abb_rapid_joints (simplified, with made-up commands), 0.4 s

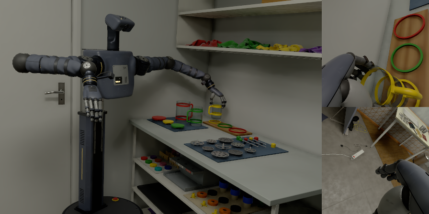R joints 69 101 -68 133 -120 73 -112, 399 -440 240, 0 0 -100, 87 -50 0, 96, tips 15 -12 123, 21 106 124, 4 106 125, -13 107 122, -28 104 102. L joints 61 98 -88 56 140 -42 -53, 349 780 137, 0 0 -100, -98 -18 0, 67, tips 15 -9 125, 21 -91 125, 4 -92 125, -12 -87 122, -28 -89 109. Torso joints 720. Base. Camera 1470 -1411 565, -59 79 -19, 80 60 5
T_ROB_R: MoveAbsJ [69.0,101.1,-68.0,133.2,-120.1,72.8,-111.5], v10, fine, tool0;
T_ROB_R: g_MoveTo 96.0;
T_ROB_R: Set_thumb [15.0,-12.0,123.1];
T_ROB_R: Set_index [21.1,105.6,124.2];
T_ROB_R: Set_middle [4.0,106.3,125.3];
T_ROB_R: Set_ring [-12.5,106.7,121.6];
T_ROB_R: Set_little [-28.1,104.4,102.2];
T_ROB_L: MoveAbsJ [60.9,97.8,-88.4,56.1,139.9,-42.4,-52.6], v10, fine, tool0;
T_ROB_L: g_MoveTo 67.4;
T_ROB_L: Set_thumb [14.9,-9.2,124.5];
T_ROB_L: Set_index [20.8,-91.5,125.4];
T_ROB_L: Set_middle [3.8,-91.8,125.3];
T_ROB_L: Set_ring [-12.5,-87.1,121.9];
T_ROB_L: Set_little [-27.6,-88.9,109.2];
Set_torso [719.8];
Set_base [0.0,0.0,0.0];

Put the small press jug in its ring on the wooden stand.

T_ROB_L: MoveAbsJ [60.5,98.3,-92.2,59.1,143.8,-38.2,-54.6], v60, fine, tool0;
T_ROB_L: g_MoveTo 52.8;
T_ROB_L: Set_thumb [15.9,-27.9,122.7];
T_ROB_L: Set_index [20.0,-80.0,126.0];
T_ROB_L: Set_middle [4.0,-85.4,124.3];
T_ROB_L: Set_ring [-12.5,-87.3,121.9];
T_ROB_L: Set_little [-27.6,-88.8,109.3];
